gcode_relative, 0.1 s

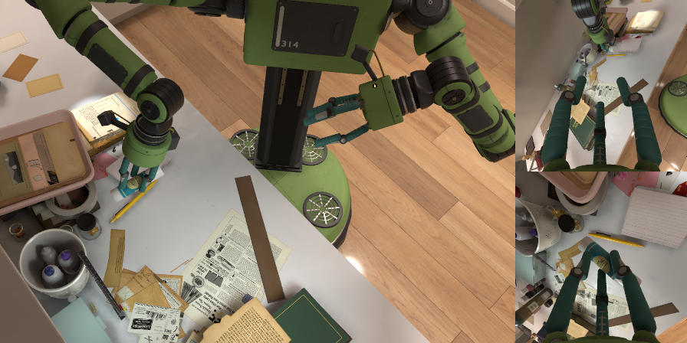R 393 -336 112, 19 -31 -93, -98 -12 -15, 33. L 360 5 309, 14 -88 -46, -98 -7 -17, 53. Camera 906 -107 1024, -52 2 -85, -6 100 6

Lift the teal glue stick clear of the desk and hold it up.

T1 G91 G1 X-3.6 Y11.1 Z4.4 A3.8 B1.2 C-1.1 S0.0
T2 G91 G1 X-5.7 Y-10.4 Z0.8 A1.5 B-1.7 C-0.7 S53.2
